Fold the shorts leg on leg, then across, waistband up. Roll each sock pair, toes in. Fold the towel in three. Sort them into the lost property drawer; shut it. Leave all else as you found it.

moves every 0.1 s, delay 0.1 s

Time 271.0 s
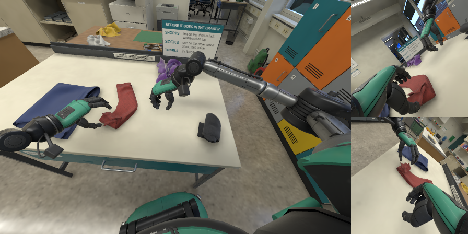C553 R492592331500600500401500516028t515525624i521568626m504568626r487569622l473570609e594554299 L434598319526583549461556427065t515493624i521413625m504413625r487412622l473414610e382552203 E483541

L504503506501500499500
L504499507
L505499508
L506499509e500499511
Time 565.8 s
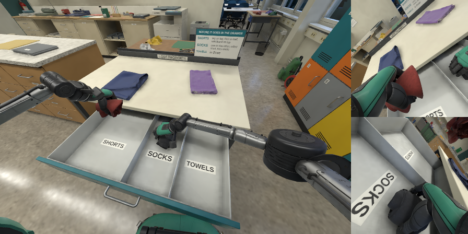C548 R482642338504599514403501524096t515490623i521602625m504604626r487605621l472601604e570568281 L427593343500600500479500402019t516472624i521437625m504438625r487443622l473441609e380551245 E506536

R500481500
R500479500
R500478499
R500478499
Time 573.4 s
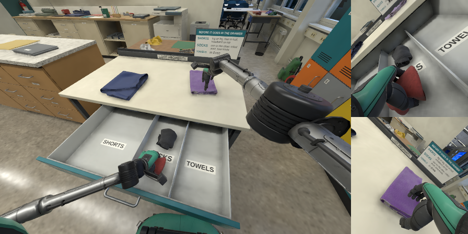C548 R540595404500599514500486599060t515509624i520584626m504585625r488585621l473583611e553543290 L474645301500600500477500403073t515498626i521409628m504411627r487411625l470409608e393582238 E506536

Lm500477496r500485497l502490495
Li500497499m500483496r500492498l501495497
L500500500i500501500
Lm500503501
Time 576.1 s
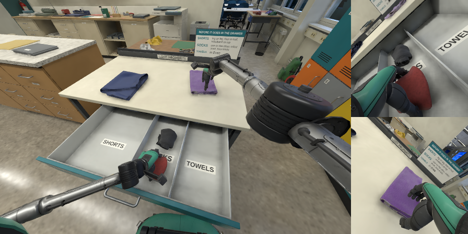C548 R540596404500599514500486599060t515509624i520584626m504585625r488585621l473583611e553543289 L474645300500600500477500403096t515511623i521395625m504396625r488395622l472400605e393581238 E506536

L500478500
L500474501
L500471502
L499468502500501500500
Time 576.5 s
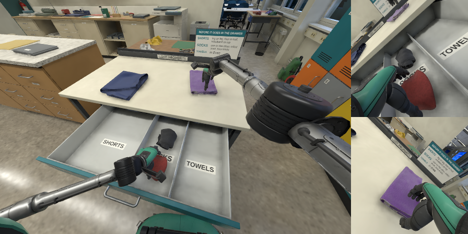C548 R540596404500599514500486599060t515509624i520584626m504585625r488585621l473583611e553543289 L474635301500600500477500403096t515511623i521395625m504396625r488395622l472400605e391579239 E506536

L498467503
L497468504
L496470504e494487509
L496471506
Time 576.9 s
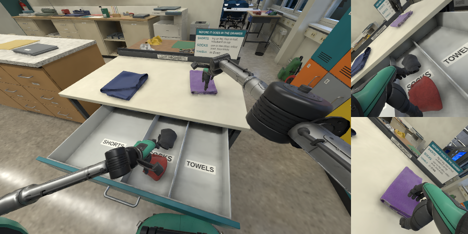C548 R540596404500599514500486599060t515509624i520584626m504585625r488585621l473583611e553543289 L473622302500600500476500403096t515511623i521395625m504396625r488395622l472400605e388574242 E506536

L495473508501500499500
L493475512502501499500
L490476515502501499500
L488476519502501499500
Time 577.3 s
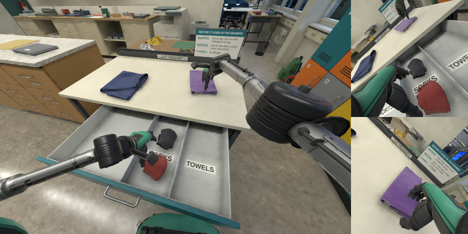C548 R540596404500599514500486599060t515509624i520584626m504585625r488585621l473583611e553543289 L470611306501600502476502403096t515511623i521395625m504396625r488395622l472400605e386568244 E506536

L486478521502501499500
L485480523502501500500
L486481523503501500500
L486483523503501499500
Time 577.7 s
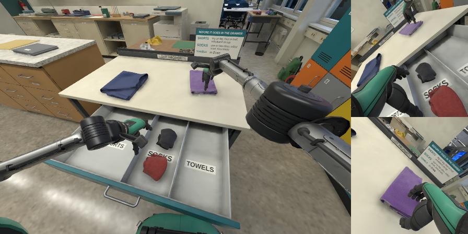C548 R540595404500599514500486599060t515509624i520584626m504585625r488585621l473583611e553543289 L465604313502600504474505403096t515511623i521395625m504396625r488395622l472400605e384563245 E506536

L486485523502502499500
L486487524502502499500
L486488525
L486489525501502500500
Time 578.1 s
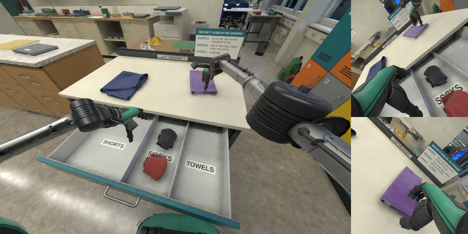C548 R540595404500599514500486599060t515509624i520584626m504585625r488585621l473583611e553543289 L459597323503600507472508404096t515511623i521395625m504396625r488395622l472400605e382559246 E506536

L486490525501502500500
L487492524502502499500
L488494521
L491496516501501500500
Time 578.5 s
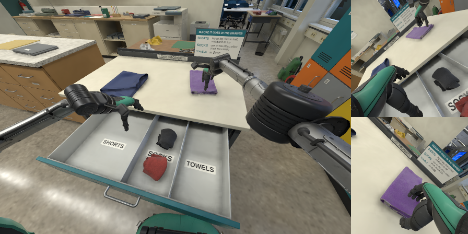C548 R540596404500599514500486599060t515509624i520584626m504585625r488585621l473583611e553543289 L453593333503600509470509405096t515511623i521395625m504396625r488395622l472400605e383558248 E506536

L494497512
L497499506
L499499502501500500500
hold
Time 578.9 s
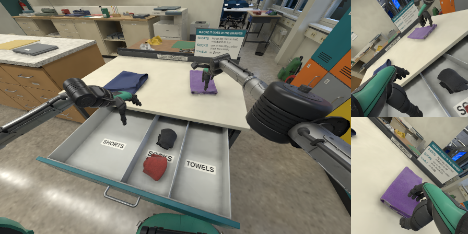C548 R540596404500599514500486599060t515509624i520584626m504585625r488585621l473583611e553543289 L450592339503600509469510406096t515511623i521395625m504396625r488395622l472400605e383559249 E506536

hold
hold
R504500499e515502500 B500500502
R509499498500501500500e527504500 B500500506
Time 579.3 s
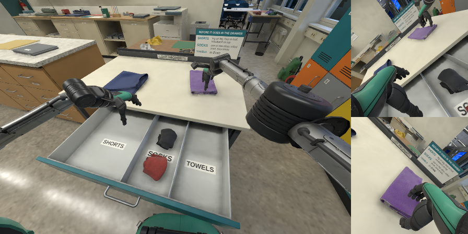C548 R540595404500599514500486599060t515509624i520584626m504585625r488585621l473583611e555544290 L450592339503599510469511406096t515511623i521395625m504396625r488395622l472400605e383559249 E506536

R516500496500502500500e533504498 B500500511
R520500495500503500500 B500500514
R524499493500504500500 B500500517
R527499492500504500500 B500500520
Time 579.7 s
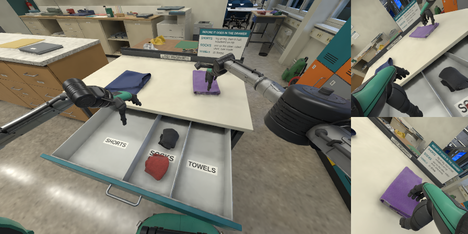C548 R547596402501599514504486599060t515509624i520584626m504585625r488585621l473583611e568545289 L450592339503599510469511406096t515511623i521395625m504396625r488395622l472400605e383559248 E506536

R529499491500504500500 B500500522
R529500491500504500500 B500500522
R528500491500504500500 B500500521
R525500491500504500500 B500500519
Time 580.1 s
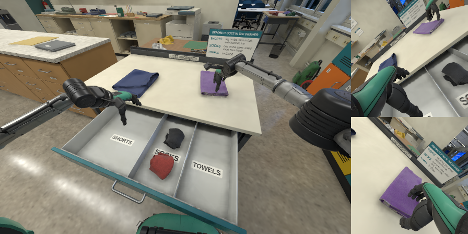C548 R559596399501599514510486598060t515509624i520584626m504585625r488585621l473583611e580546286 L450592339503599510469511406096t515511623i521395625m504396625r488395622l472400605e383559248 E506536

R522499492500504500500 B500500517
R518500493 B500500514
R512500495499502500500 B500500510
R506500498 B500500505
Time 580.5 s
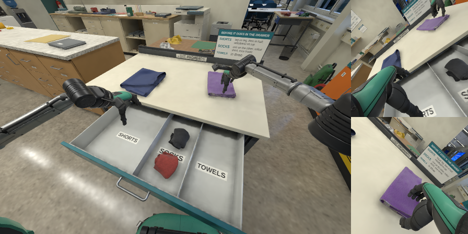C548 R567596396502599514514486598060t515509624i520584626m504585625r488585621l473583611e587546284 L450592339504599510469511406096t515511623i521395625m504396625r488395622l472400605e383559249 E506536

R502499500 L500500500
hold
hold
hold
R501501502
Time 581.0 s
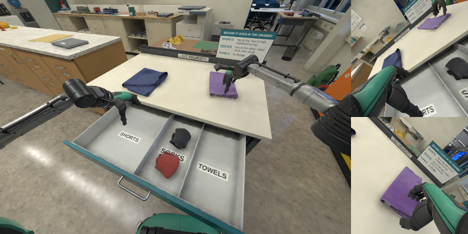C548 R568596396502599514515486598060t515509624i520584626m504585625r488585621l473583611e587546283 L450592339503599510469511406096t515511623i521395625m504396625r488395622l472400605e383559249 E506536

R502502505
R502504508500501500500
R503505510
R503508511500501500500
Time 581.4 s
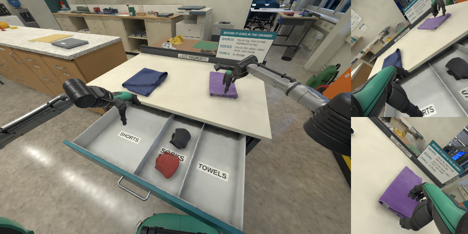C548 R569597399502599513516487598060t515509624i520584626m504585625r488585621l473583611e582546285 L450592339503599510469511406096t515511623i521395625m504396625r488395622l472400605e383559249 E506536

R504509510
R502510508501501500500
R502511505
R500513503
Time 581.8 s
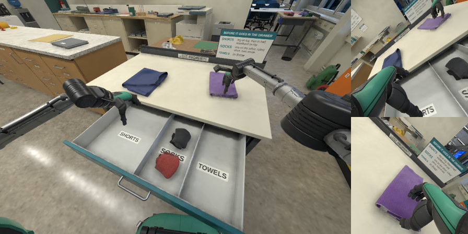C548 R570601403502599514517486598060t515509624i520584626m504585625r488585621l473583611e571547288 L450592339503599510469511406096t515511623i521395625m504396625r488395622l472400605e383559249 E506536

R500513501e461499505
R499510500e473499504
R500504499e495501500
Re507503499
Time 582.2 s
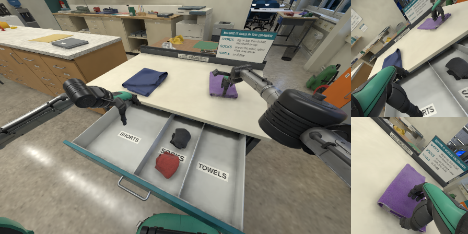C548 R570606403502599514517486598060t515509624i520584626m504585625r488585621l473583611e563548289 L450592339504599510469511406096t515511623i521395625m504396625r488395622l472400605e384559249 E506536

hold
hold
hold
hold
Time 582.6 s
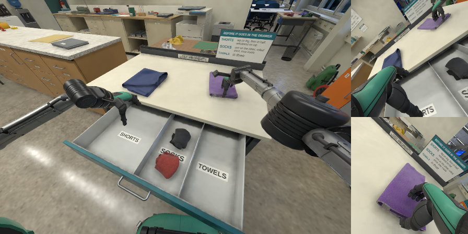C548 R570606403502599514517486598060t515509624i520584626m504585625r488585621l473583611e564548289 L450593339503599510469511406096t515511623i521395625m504396625r488395622l472400605e383559249 E506536

hold
R500500500
R500501500
R500503499
hold
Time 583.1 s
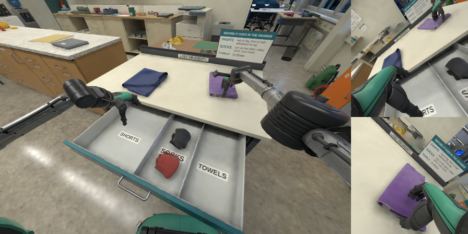C548 R570606403502599514517486598060t515509624i520584626m504585625r488585621l473583611e564548289 L450593339503599510469511406096t515511623i521395625m504396625r488395622l472400605e383559249 E506536

hold
hold
Re495499501
B500501500
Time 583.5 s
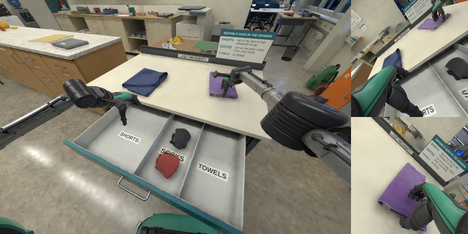C548 R570607403502599514517486598060t515509624i520584626m504585625r488585621l473583611e563548289 L450593339503599510469511406096t515511623i521395625m504396625r488395622l472400605e383559249 E506536

R502499500 B501502500
R504499500e511502499 B501504500
R505500499e523504497 B501505500
R506500497e526504496 B502506500
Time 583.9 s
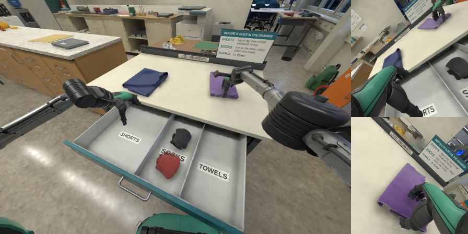C548 R571607403502599514517486598060t515509624i520584626m504585625r488585621l473583611e564548289 L450592339503599510469511406096t515511623i521395625m504396625r488395622l472400605e384559249 E506536

R508499496e522502495 B503507501
R509500496 B503509501
R509500496 B503511500
R510499495 B503511500
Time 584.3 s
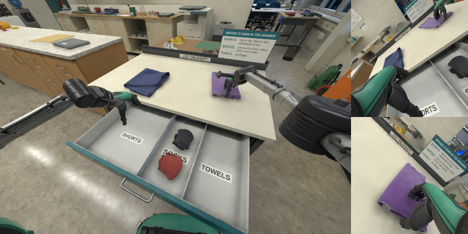C548 R574607401502599514517486598060t515509624i520584626m504585625r488585621l473583611e574549287 L450592339503599510469511406096t515511623i521395625m504396625r488395622l472400605e384559249 E506536

R511499495 B503512500
R512500494 B504512500
R513499494 B504513500
R512500495 B504513501
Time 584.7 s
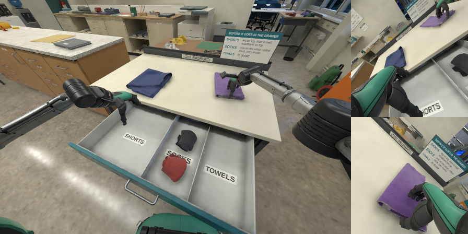C548 R579606400502599514517486598060t515509624i520584626m504585625r488585621l473583611e581550285 L450592339503599510469511406096t515511623i521395625m504396625r488395622l472400605e384559249 E506536

R513500495 B504514501
R512499494 B504514500
R513500494 B504514500
R512500494 B504513500
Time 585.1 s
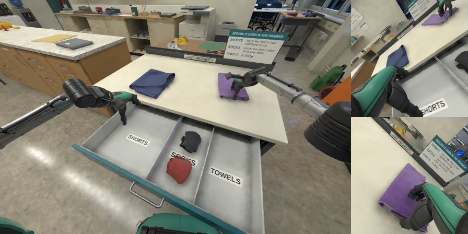C548 R585607397502599514517486598060t515509624i520584626m504585625r488585621l473583611e587550283 L450592339503599510469511406096t515511623i521395625m504396625r488395622l472400605e384559249 E506536

R512499495 B504512500
R511499496 B503511500
R510499496 B503511501
R508500496 B503510501
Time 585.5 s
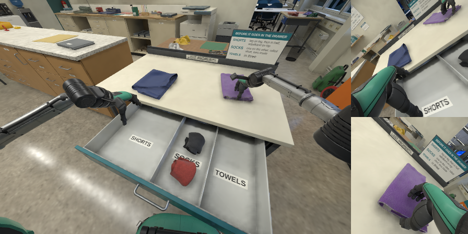C548 R590607395502599514517486598060t515509624i520584626m504585625r488585621l473583611e591550281 L450592339503599510469511406096t515511623i521395625m504396625r488395622l472400605e383559249 E506536

R508499496 B503509500
R508500497 B502507500
R506500497 B502506500
R505500497 B501505500
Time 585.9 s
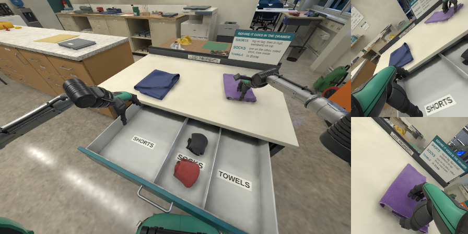C548 R593607394502599514517486598060t515509624i520584626m504585625r488585621l473583611e593551280 L450592339503599510469511406096t515511623i521395625m504396625r488395622l472400605e383559249 E506536

hold
R501500499 B500501500
hold
hold
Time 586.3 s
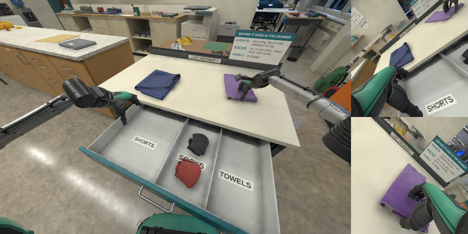C548 R594606394502599514517486598060t515509624i520584626m504585625r488585621l473583611e594551279 L450592339503599510469511406096t515511623i521395625m504396625r488395622l472400605e383559249 E506536

hold
hold
R501501499501500502500
R503504499501499504500
R504506499501499504500
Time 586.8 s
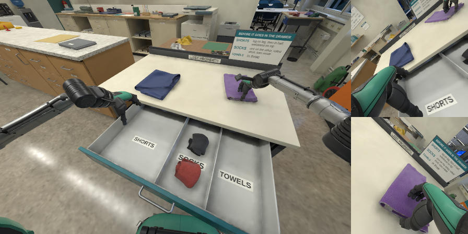C548 R594607394501599515517485597060t515509624i520584626m504585625r488585621l473583611e594551279 L450592339503599510469511406096t515511623i521395625m504396625r488395622l472400605e383559249 E506536

R503505500501499504500
hold
hold
hold
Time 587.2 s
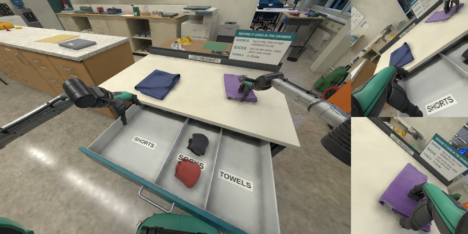C548 R595609394496599515516485598060t515509624i520584626m504585625r488585621l473583611e594552279 L450592339503599510469511406096t515511623i521395625m504396625r488395622l472400605e383559249 E506536

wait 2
R500501500
R500502500
R500503500
R500503500
